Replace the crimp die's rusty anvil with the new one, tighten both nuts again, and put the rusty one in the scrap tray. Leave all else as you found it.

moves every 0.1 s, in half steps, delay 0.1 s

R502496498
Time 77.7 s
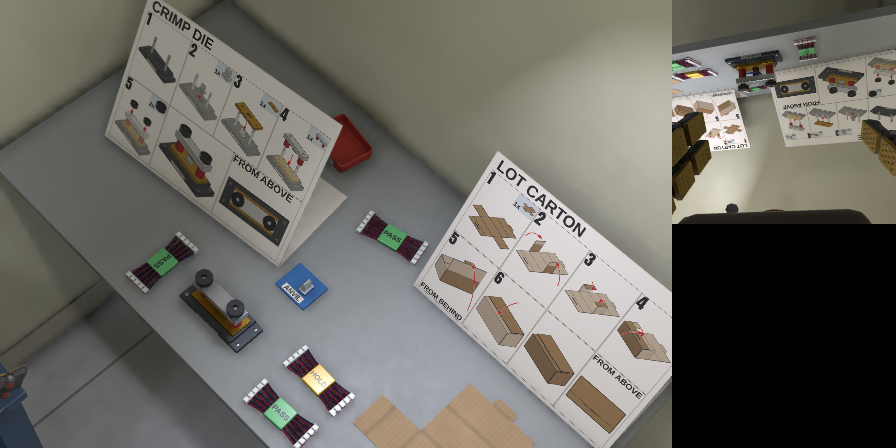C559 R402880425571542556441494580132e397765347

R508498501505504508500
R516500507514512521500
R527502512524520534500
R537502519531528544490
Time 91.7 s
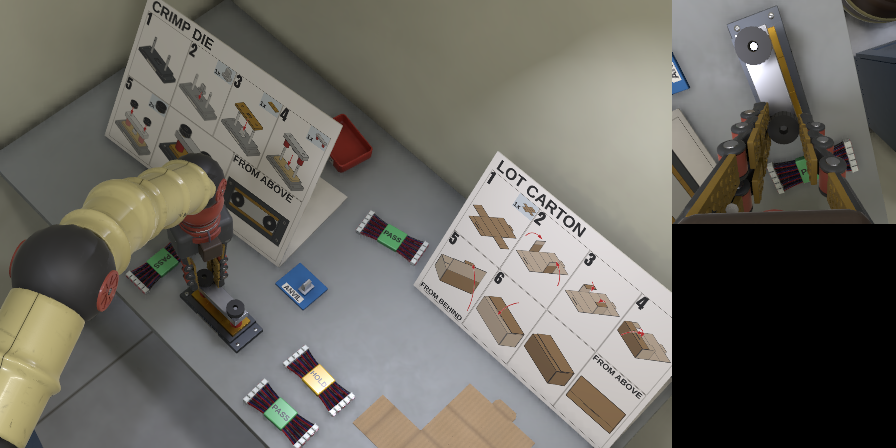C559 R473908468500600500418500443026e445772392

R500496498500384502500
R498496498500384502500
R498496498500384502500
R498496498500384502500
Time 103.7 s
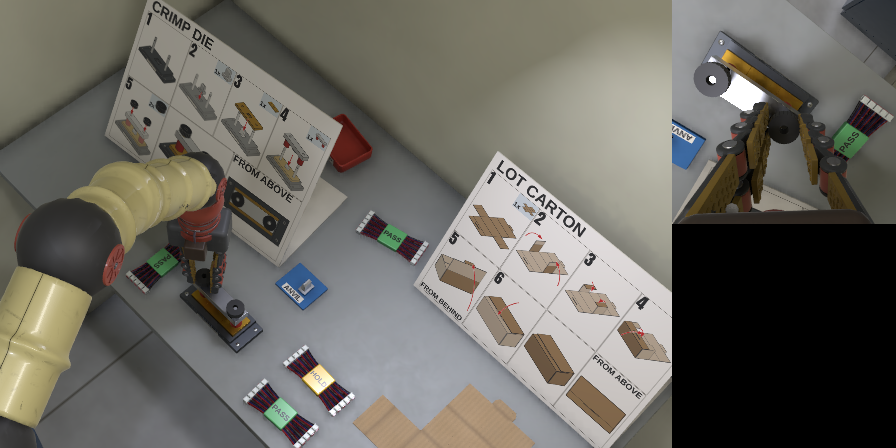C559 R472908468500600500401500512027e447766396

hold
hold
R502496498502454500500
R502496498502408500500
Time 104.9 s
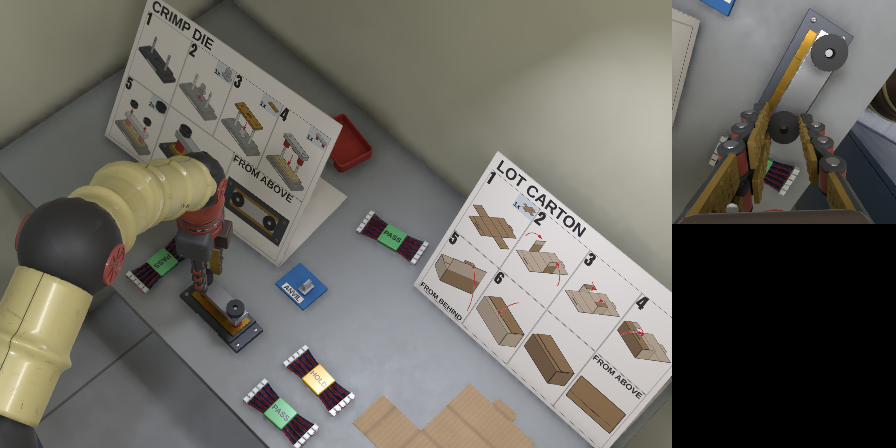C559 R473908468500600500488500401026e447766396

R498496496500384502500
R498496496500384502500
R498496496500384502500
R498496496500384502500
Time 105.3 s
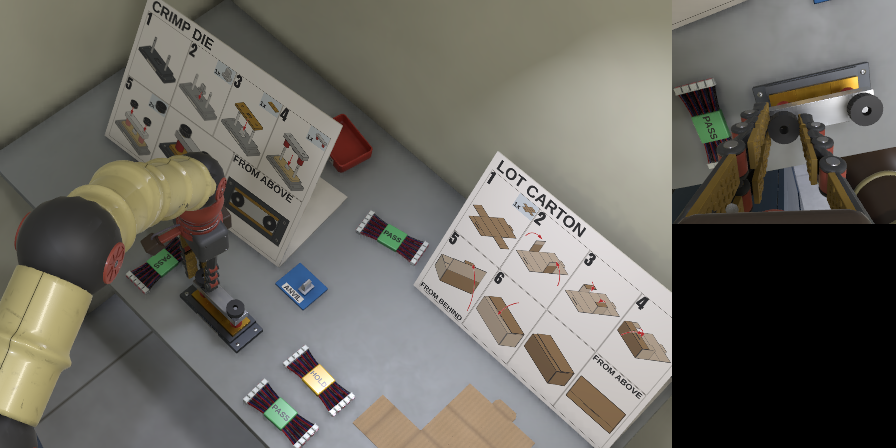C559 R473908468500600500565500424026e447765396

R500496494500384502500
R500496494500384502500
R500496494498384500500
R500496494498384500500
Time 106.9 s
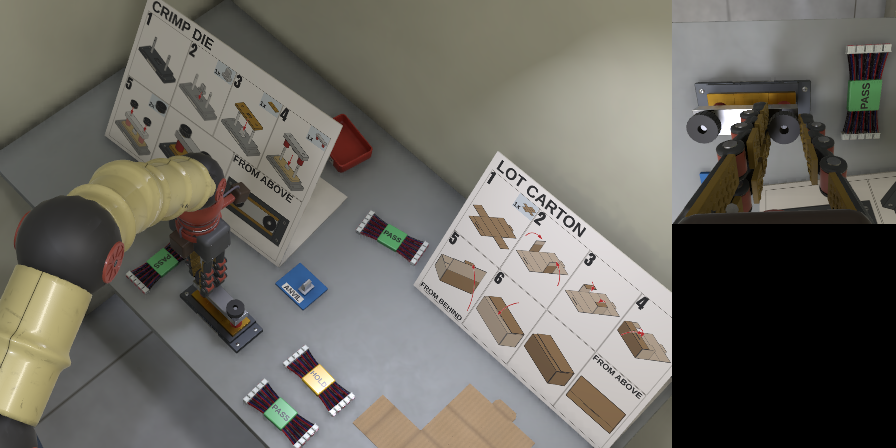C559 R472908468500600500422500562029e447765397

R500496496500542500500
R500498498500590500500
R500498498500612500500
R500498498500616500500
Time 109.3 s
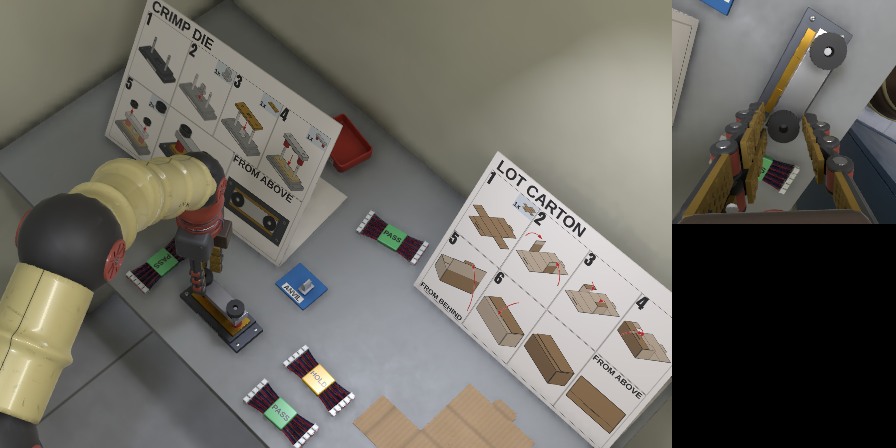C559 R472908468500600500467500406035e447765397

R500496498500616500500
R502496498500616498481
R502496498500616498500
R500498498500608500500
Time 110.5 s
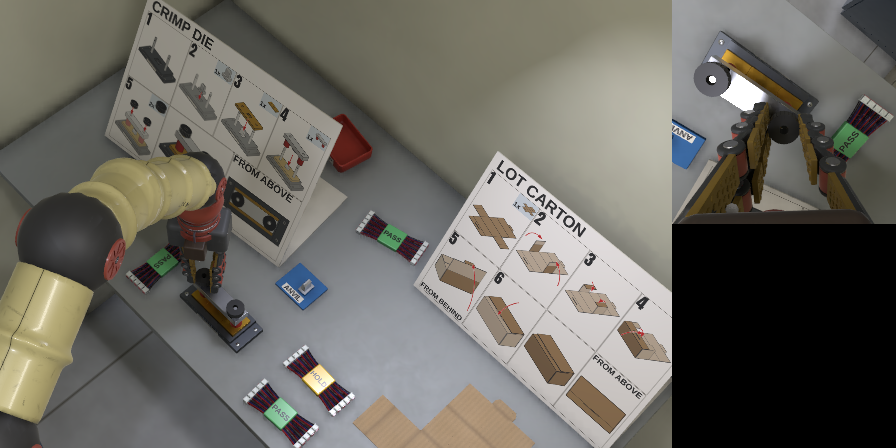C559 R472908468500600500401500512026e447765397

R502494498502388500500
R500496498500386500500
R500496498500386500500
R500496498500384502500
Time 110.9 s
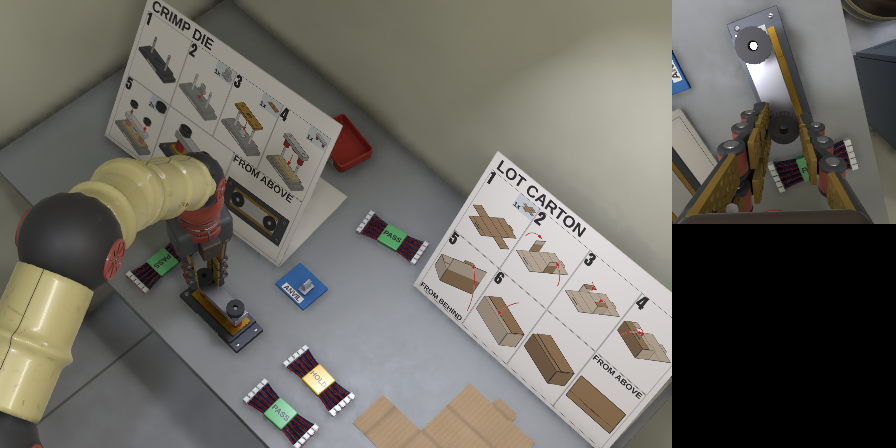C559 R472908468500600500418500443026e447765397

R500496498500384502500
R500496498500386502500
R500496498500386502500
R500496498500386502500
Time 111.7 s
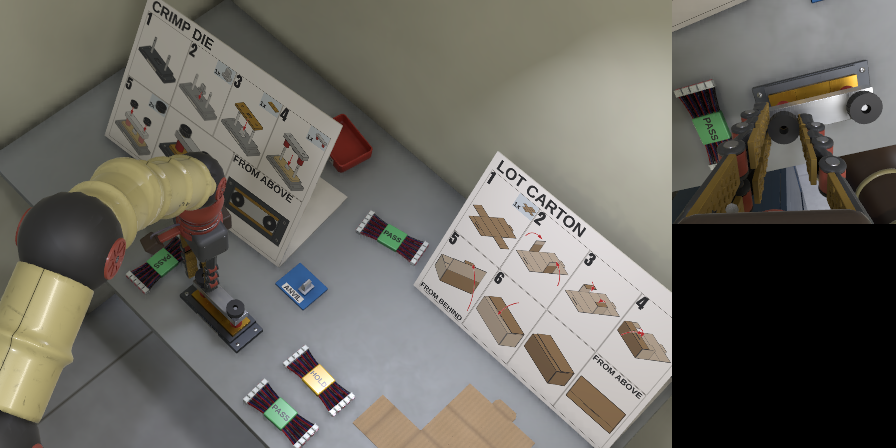C559 R473908468500600500564500423026e447764397

R500496496500386502500
R500496496500386500500
R500496496500384500500
R500496496498384502500
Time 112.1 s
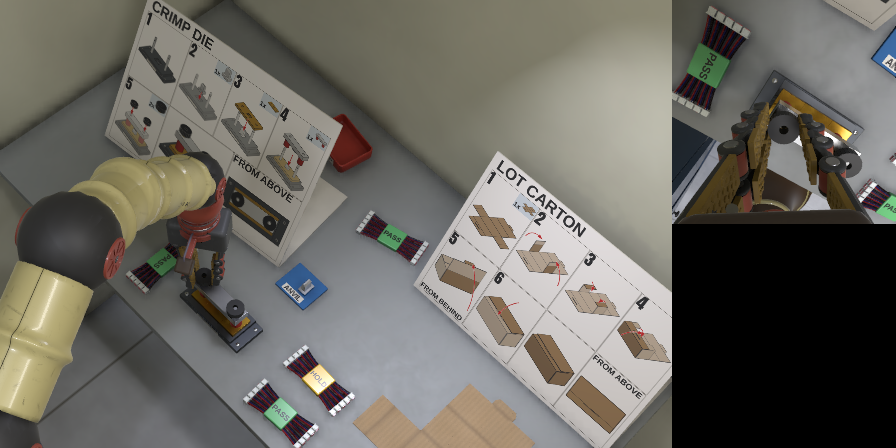C559 R472908469500600501600500494026e447764397

R500496496498386500500
R500496494500386500500
R502494496500386500500
R502494496500392500500
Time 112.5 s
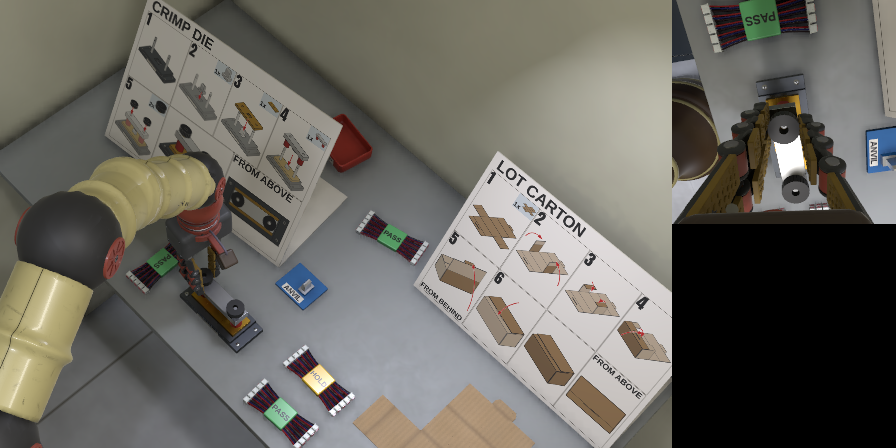C559 R472908468500600500572500569026e447764397

R502492496498430500500
R502490496
R502492496500496500500
hold
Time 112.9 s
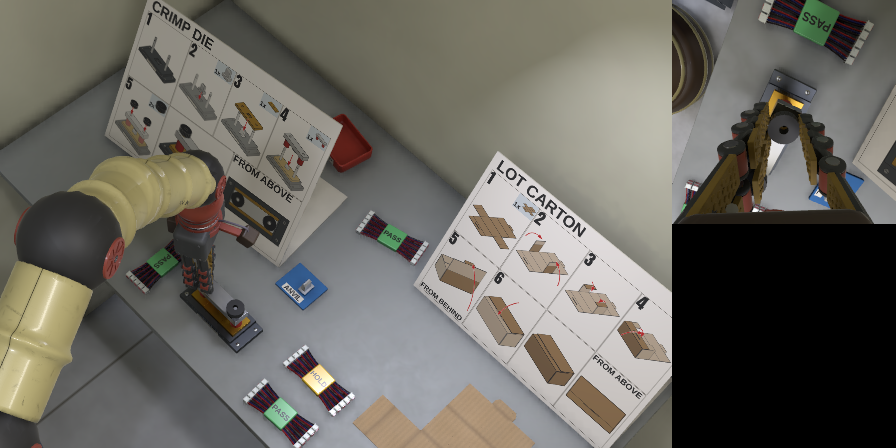C559 R472907468500600500528500596026e447764397

hold
R502488496
R502480496
R504472496500504500500
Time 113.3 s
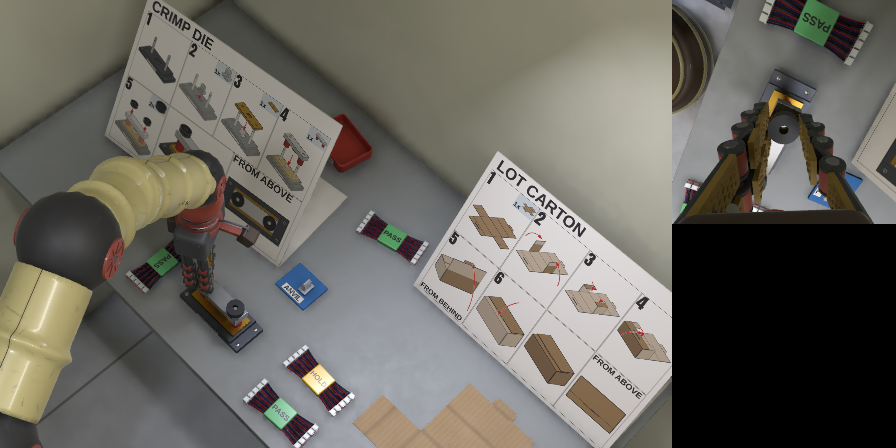C559 R472906468500600500528500596026e447763397

R507468492500508500500
R521470484500512500500
R538474471500518500500
R559486458500526500500
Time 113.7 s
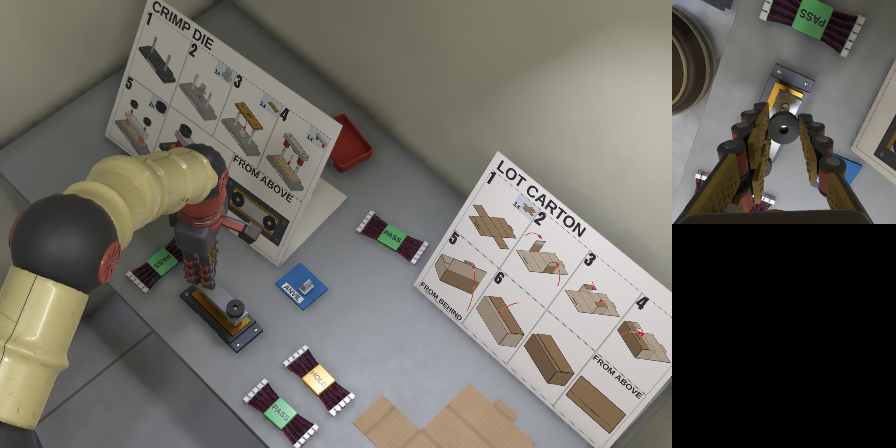C559 R474900467500600500533500595026e447760394

R572496449500532500500
R578514444498534500500
R578528444498534500500
R568544451500534500500
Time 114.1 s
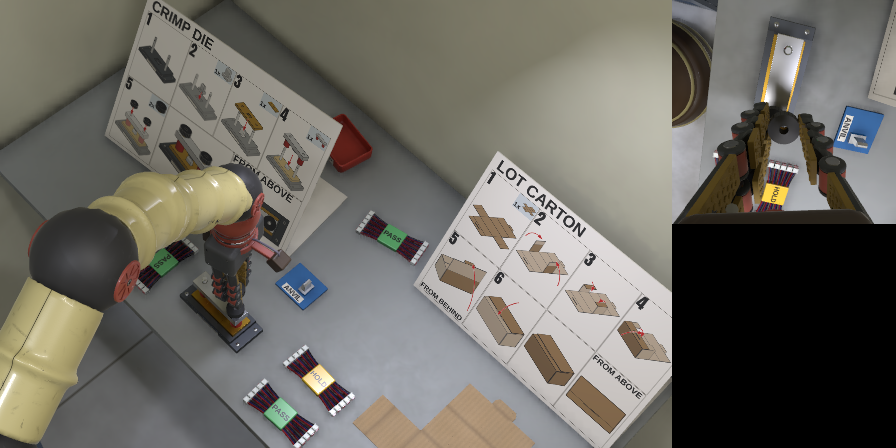C559 R488900457499600500552500586026e454758389

R553554462500532498500
R536560471500528498500
R523562482500526498500
R513556489500522498500
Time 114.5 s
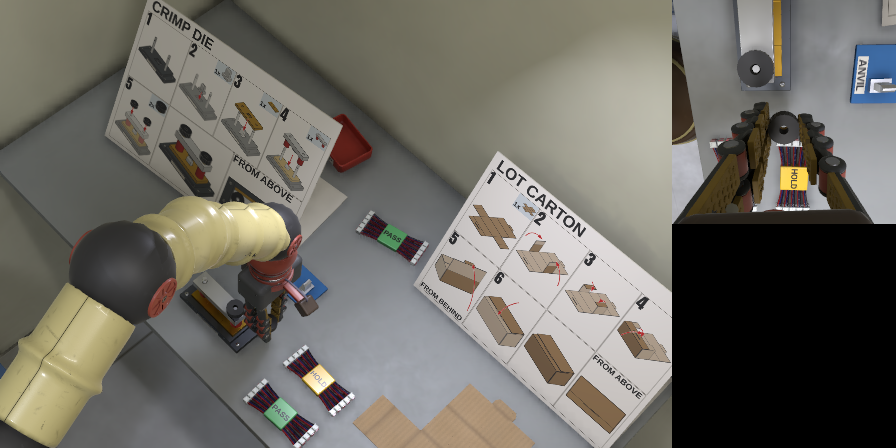C559 R500911449499600500570501572026e462764389

R505548492500518498500
R500536496500512498500
R498526498500508498500
R498516500
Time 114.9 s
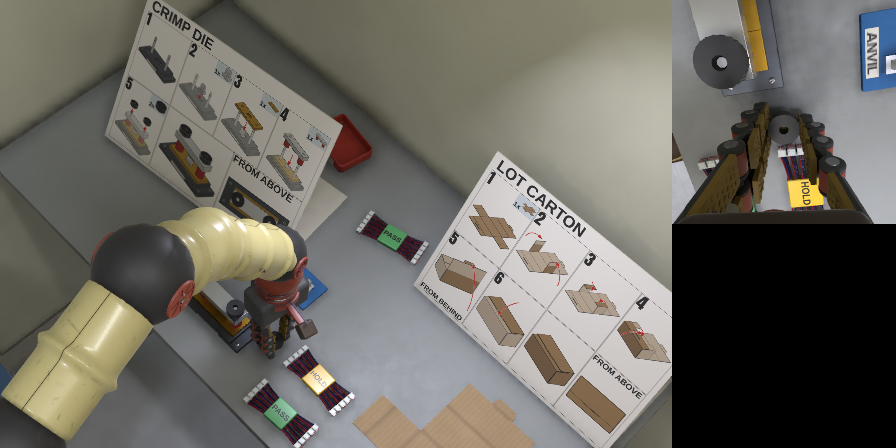C559 R502922447500600500579501561026e466771392

R498510498500502500515
hold
hold
hold
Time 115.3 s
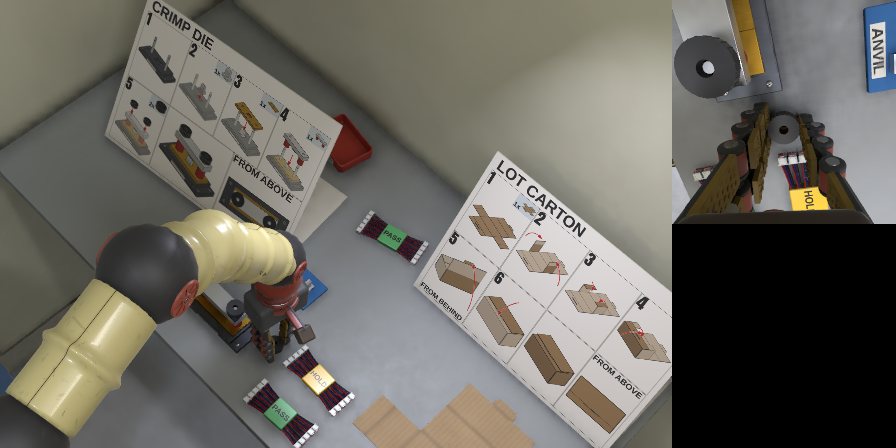C559 R502925447500600500580500560026e467773394

hold
hold
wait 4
R496498500
hold
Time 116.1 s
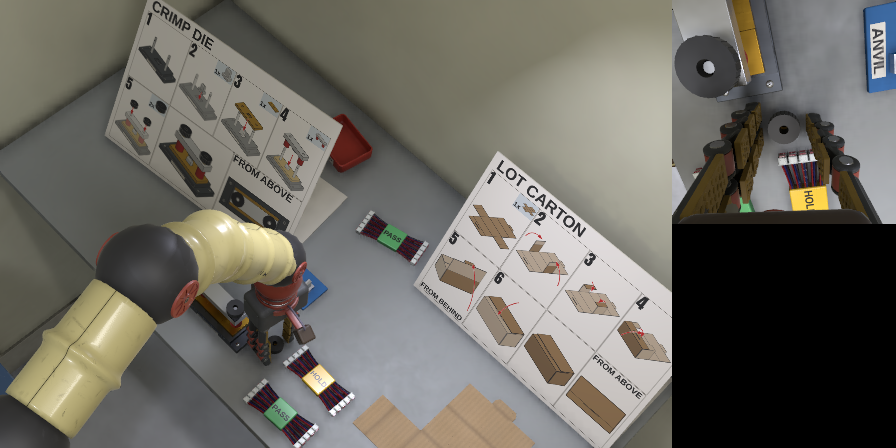C559 R502925447500600500580500560041e467773393

hold
hold
R500488498
R500478498502502500500
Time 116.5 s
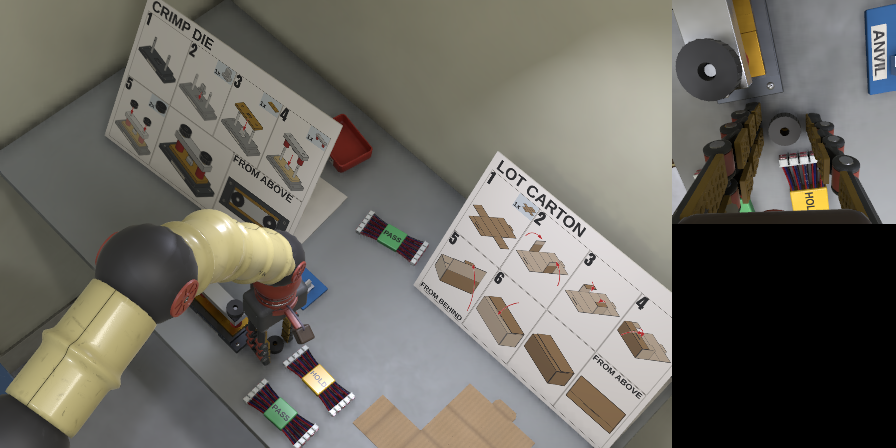C559 R502926447500600500580500560041e467773394

R498470500502512500500
R498466498500524500500
R498464500498544500500
R498464500500562500500
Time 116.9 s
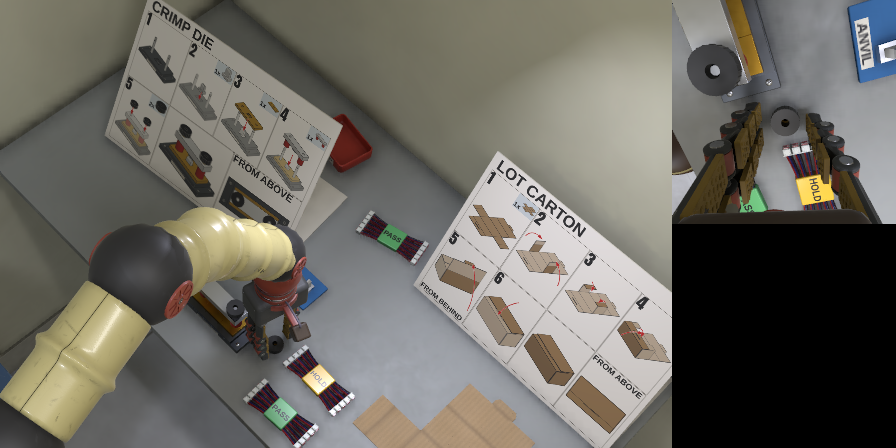C559 R502920447500600500587500550041e465770392

R498464502500572500500
R496466500500572500500
R494464500500572500500
R494466500498572500500
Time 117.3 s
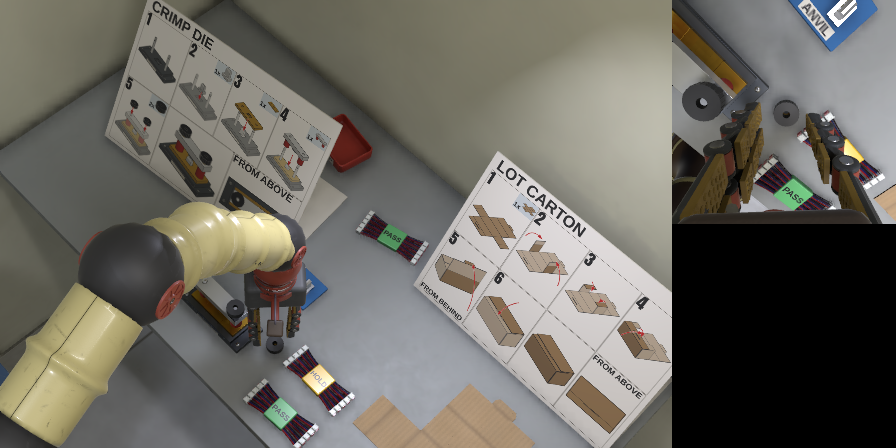C559 R501913448500600500600500501041e464766389

R494466502498572500500
R492466503500572500500
R488466503500572500500
R486468503500572500500
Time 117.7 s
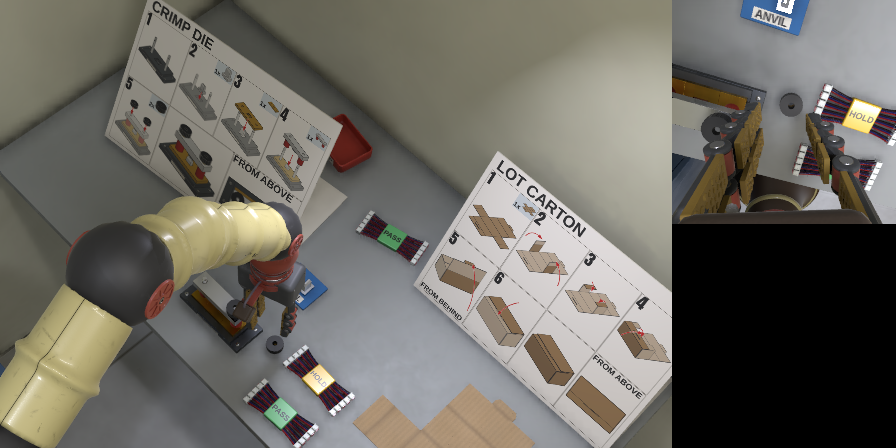C559 R500907449500600500587500451041e461762387

R482472505500572500500
R479474509500572500500
R473482510500572500500
R471488510500572500500
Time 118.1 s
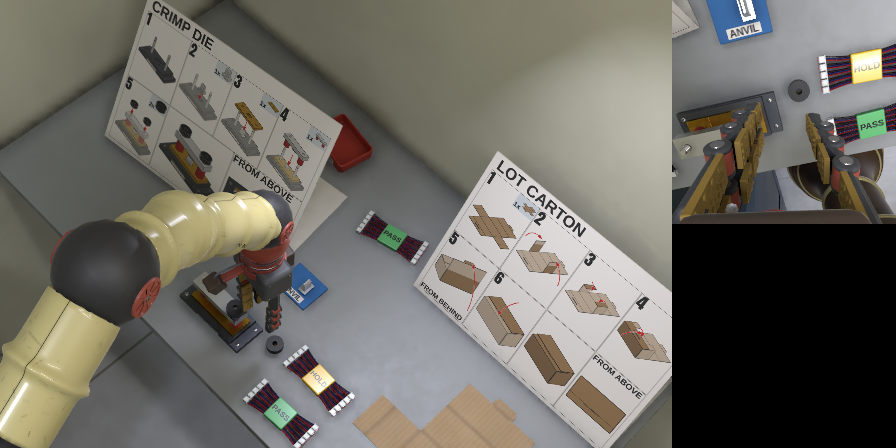C559 R496901450500600500551500414041e458758386

R471494510500574500500
R471496512500574500500
R471502512500572502500
R473508510500572502500
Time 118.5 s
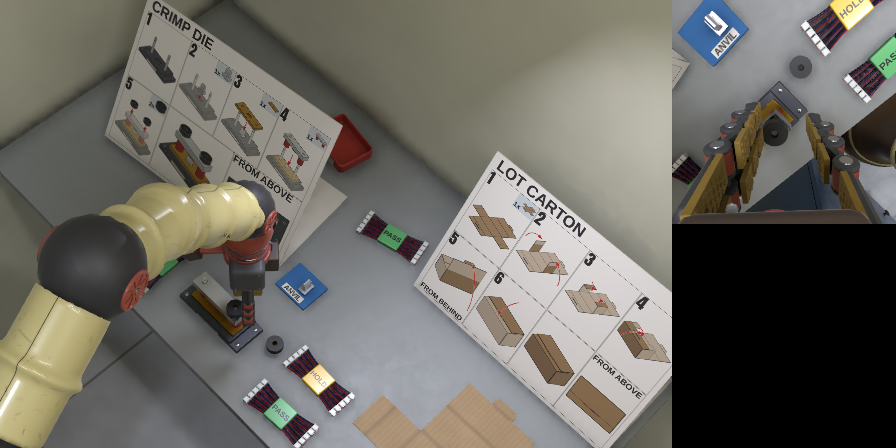C559 R490901453500600500500500400041e455758387

R475514508500570500500
R481520507500566500500
R488522503502542500500
R496522500502516500474
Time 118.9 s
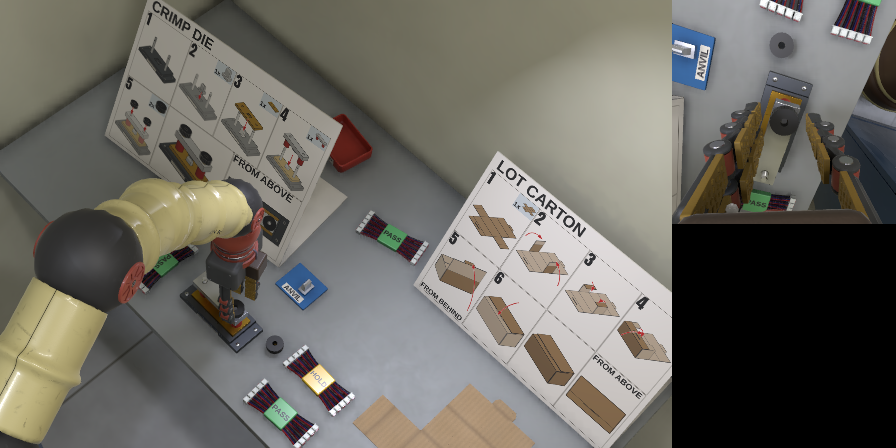C559 R486905455500600499454499411041e454759389

R500516496
R500510498
R500504498
hold
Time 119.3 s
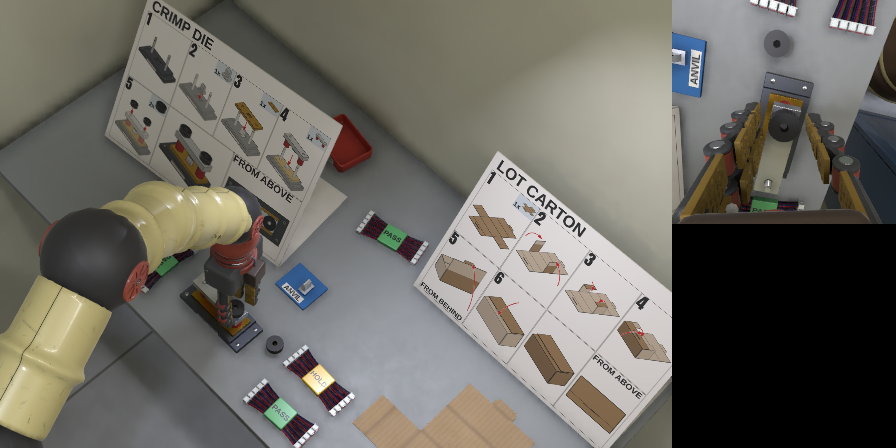C559 R486909455500600500452500412041e454762391

hold
hold
hold
hold
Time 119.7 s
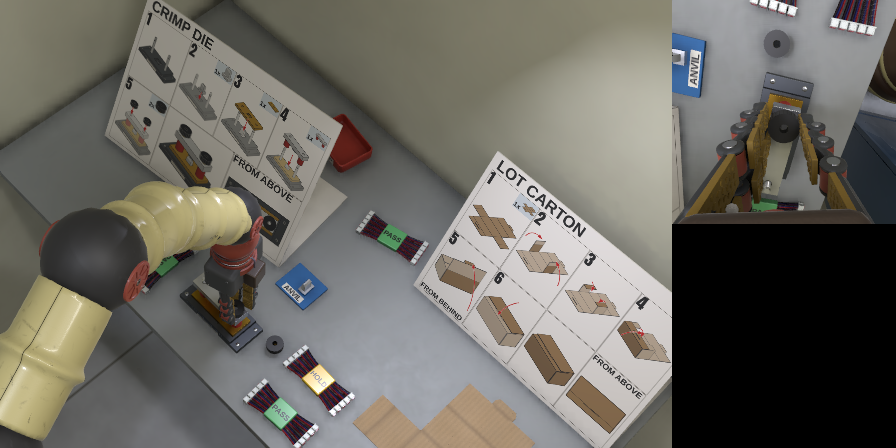C559 R486909455500600500452500412027e454762391

hold
R500496500500454500500
R500496500500408500500
R500496500500386500500
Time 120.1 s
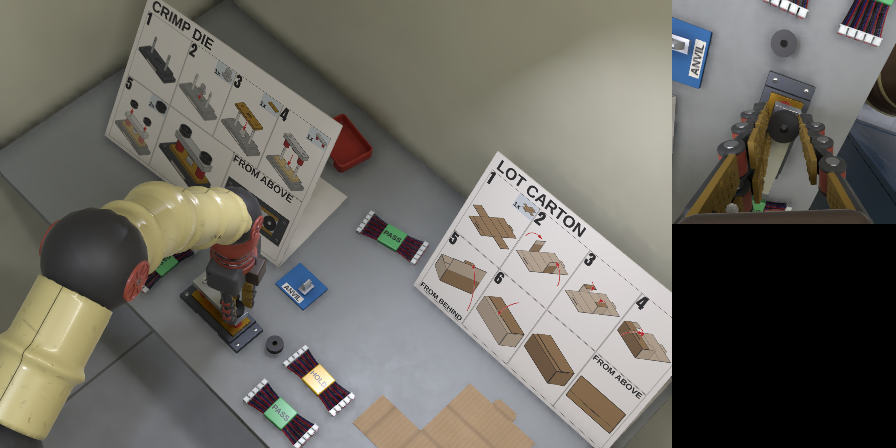C559 R486909455500600500471500404026e454762391

R500496500502386500500
R500496500502386500500
R500496498502386500500
R500496498502386500500
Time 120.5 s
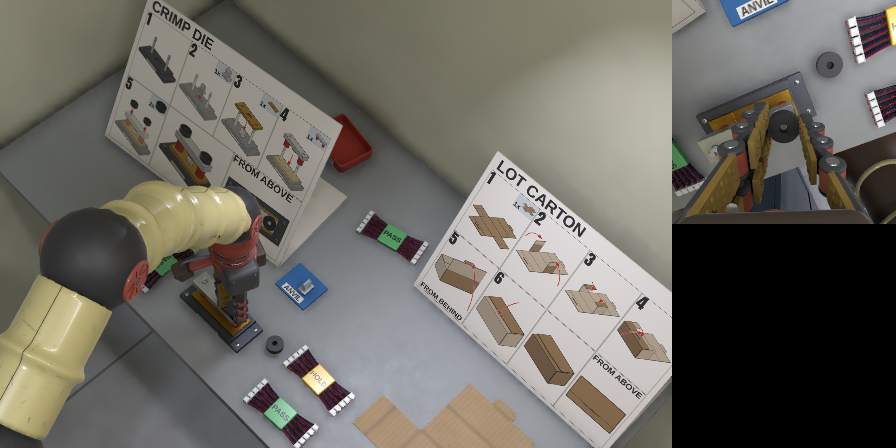C559 R486909455500600500551500414026e454762391

R498496498500384502500
R498496498500384502500
R498496498500386502500
R498496498500386502500
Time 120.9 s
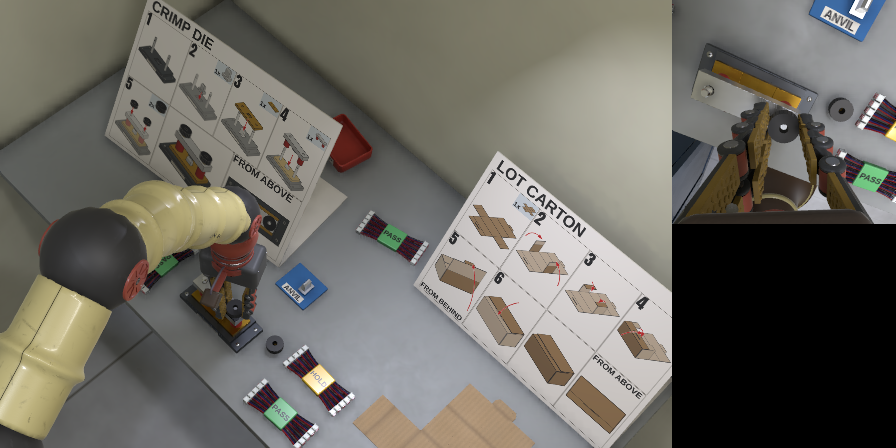C559 R486909455501600500598499479026e454762391

R500496498500386502500
R500496498500386502500
R500496498500386502500
R500496498500384502500
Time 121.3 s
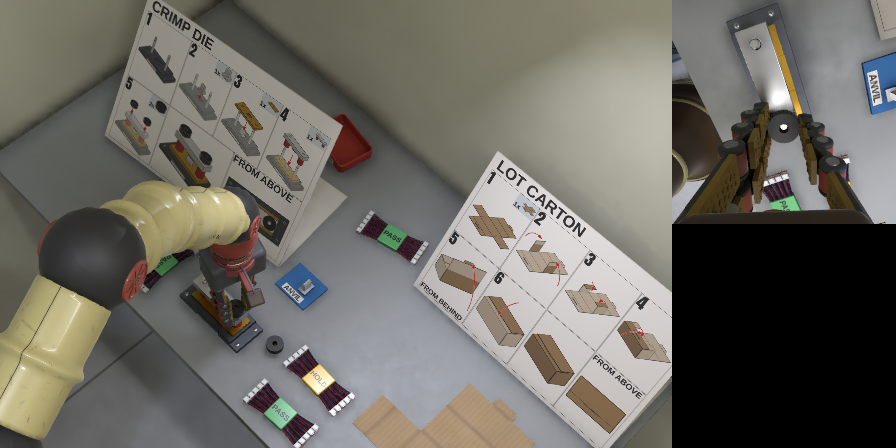C559 R486909455501600500582499557026e454762391

R500496498500384502500
R500496498500386502500
R500496498498386502500
R500496498498384500500
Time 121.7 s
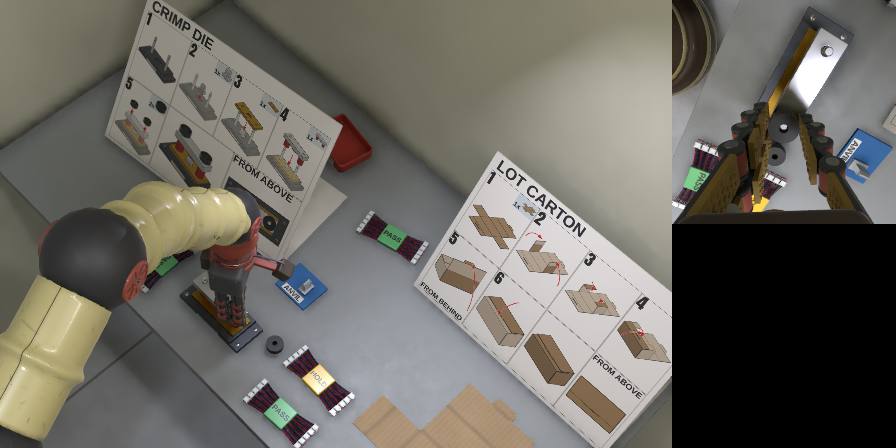C559 R486909455500600501513499599026e454761391

R500496498500384500510
R500496498500386500509
R500496498500394500500
R500496498500430500500
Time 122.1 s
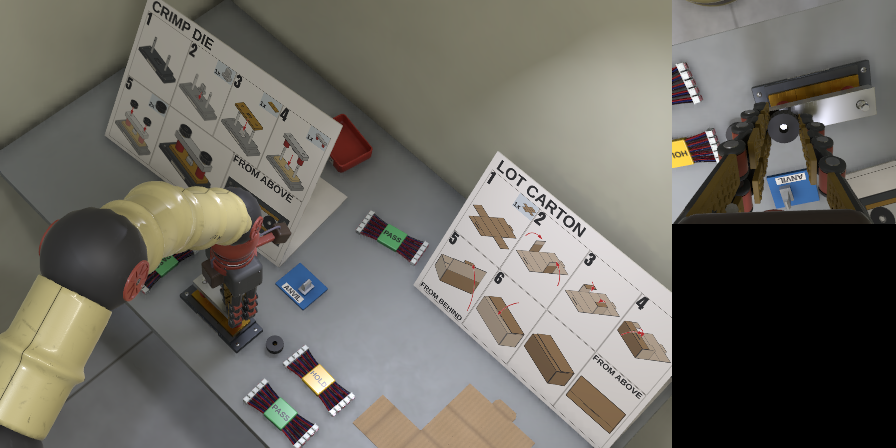C559 R486909455500600500436500577027e454761391

R500496498500480500500
R498498498500542500500
R498498498500590500500
R498498498498612500500
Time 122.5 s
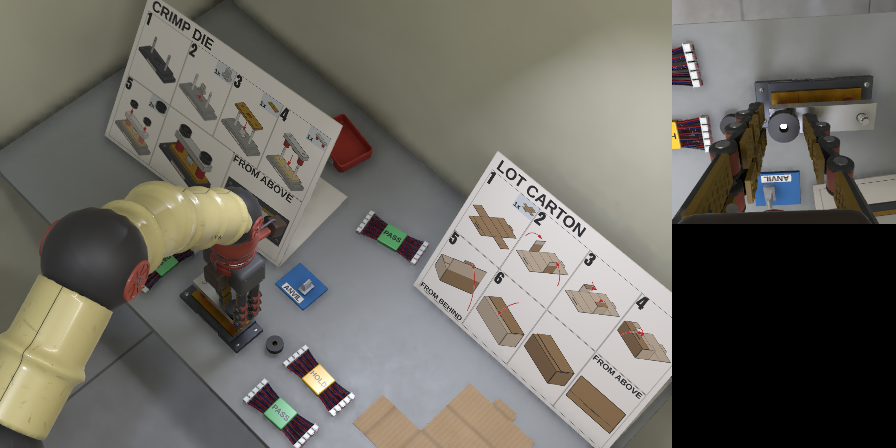C559 R486909455500600500437499577035e455761391

R500496498498616500500
R500496498500616498500
R500496498500616498500
R498498498500616500500
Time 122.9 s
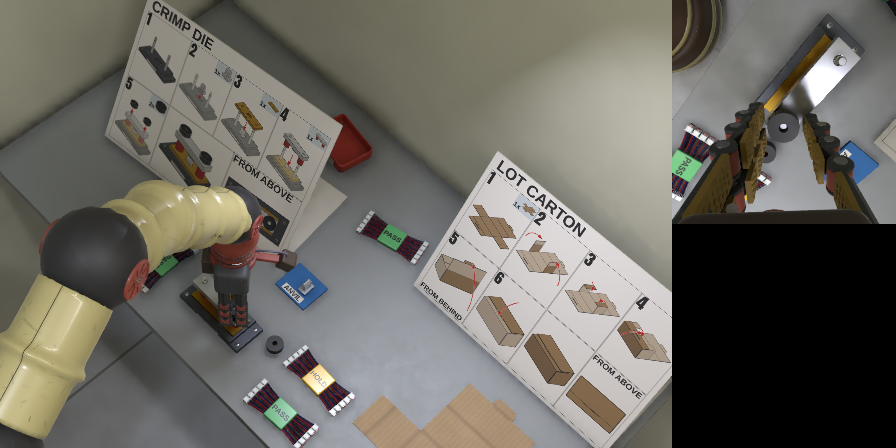C559 R486909455500600500515500599035e454761391

R500498498500616500500
R500498498500616500500
R500496498500616500500
R498496498500616500500
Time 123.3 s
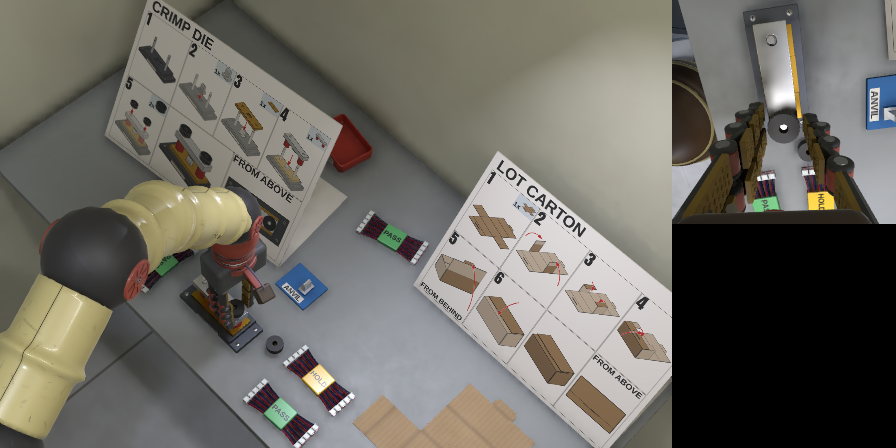C559 R486909455500600500583500555035e454762391

R498496498500616500500
R500496498500616500500
R500496498500616500500
R500498498500616500500
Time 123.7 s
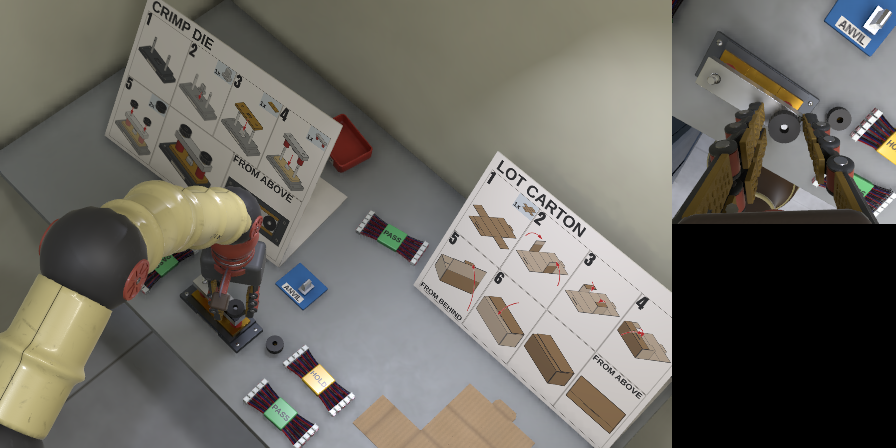C559 R486909455500600500597500475035e454761391

R498498498500616500500
R498496498500616500500
R500496498500616500500
R500496498500616500500
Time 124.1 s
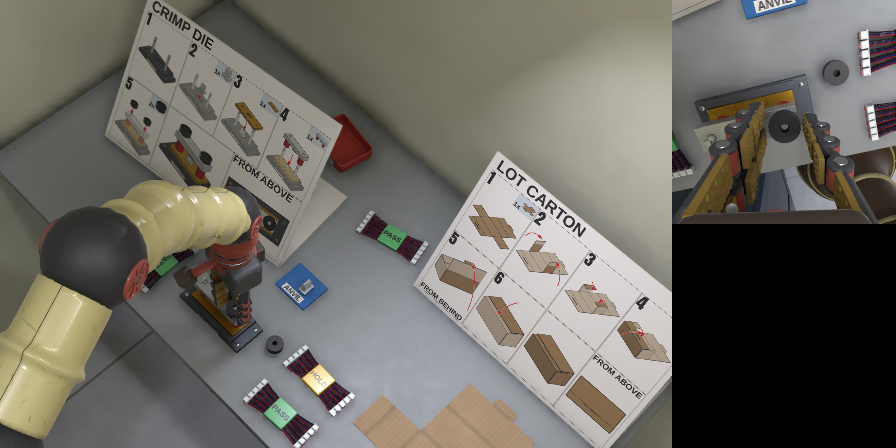C559 R486909455500600500546500411035e454761391

R500498498500616500500
R498496498500616500500
R498496498500616500500
R500496498500616500500
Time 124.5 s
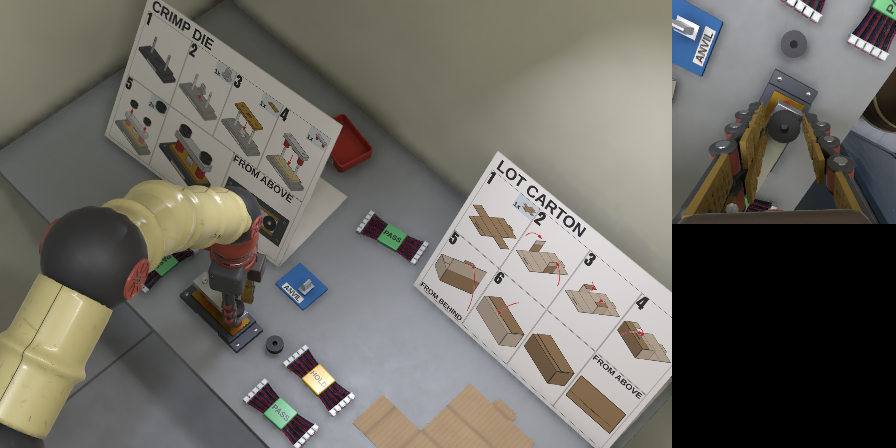C559 R486909455500600500465500406035e454761391

R500498498500616500500
R500498498500616500500
R498496498500616500481
R498496498500616498500
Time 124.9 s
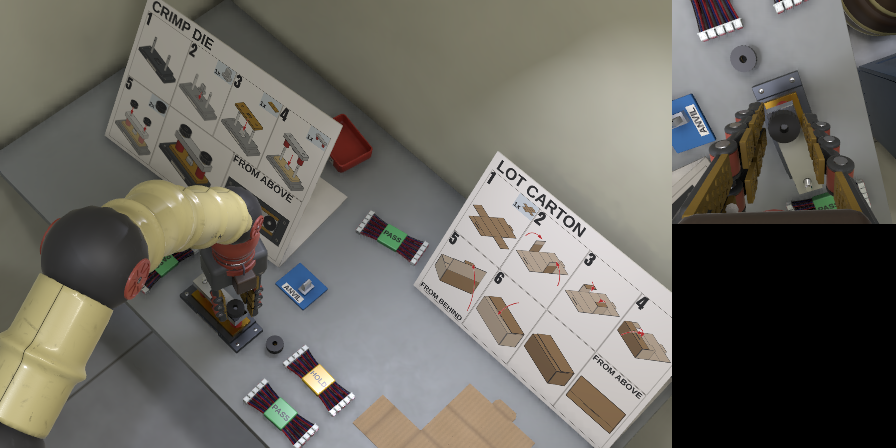C559 R486909455500600500407500463035e455761391

R500496498500608498500
R500498498500568500500
R500498498500526500500
R500498500500504500500
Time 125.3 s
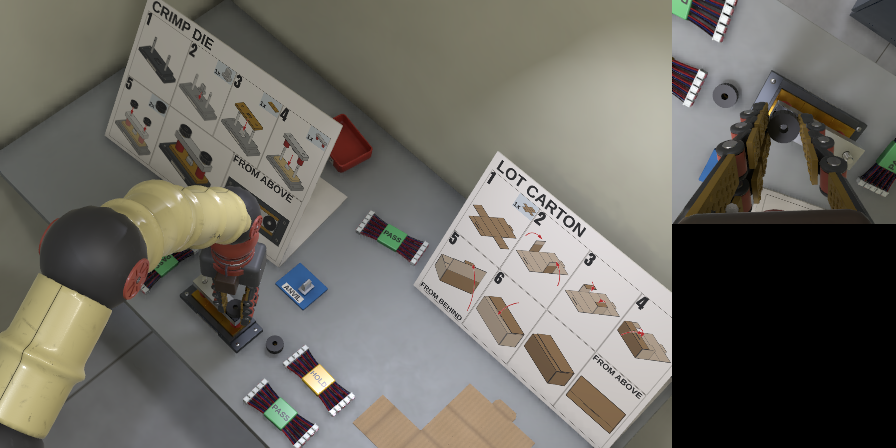C559 R486909455500600500403500523027e454761391

hold
hold
hold
R500498498502454500500
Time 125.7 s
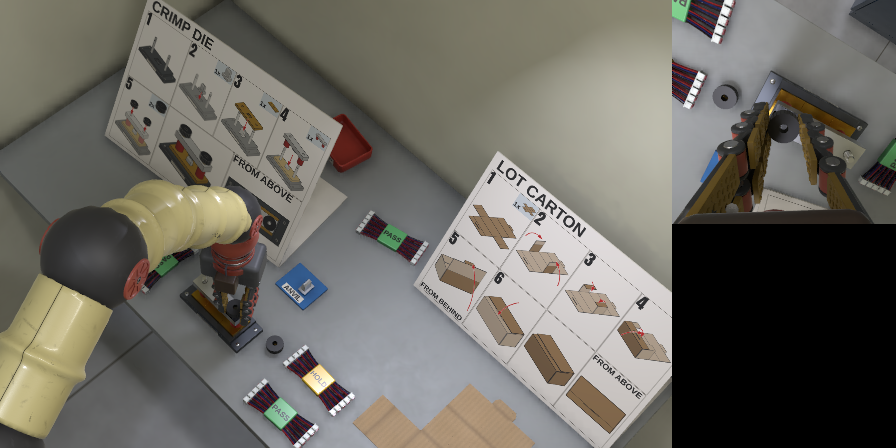C559 R486909455500600500403500524026e455761392

R500498498502408500500
R500496498500384500500
R500496500500384500500
R500498500500384500500
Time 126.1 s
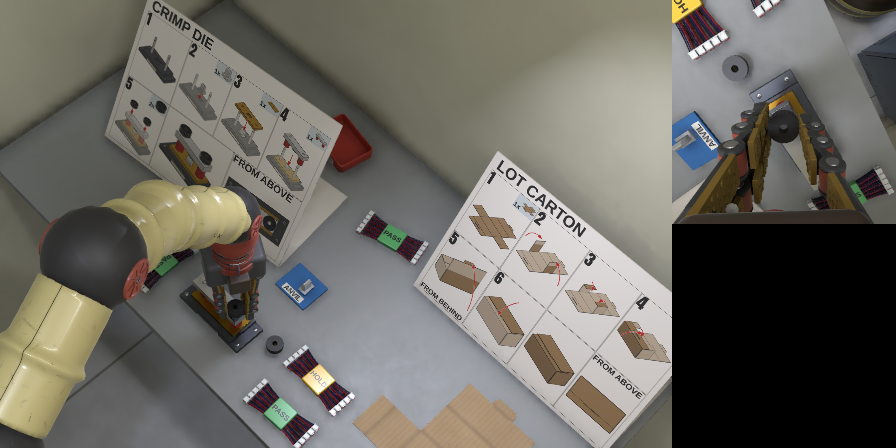C559 R486909455500600500408500462026e454761391

R500498500502384500500
R500498500500384500500
R500498500500384502500
R500498500500384502500
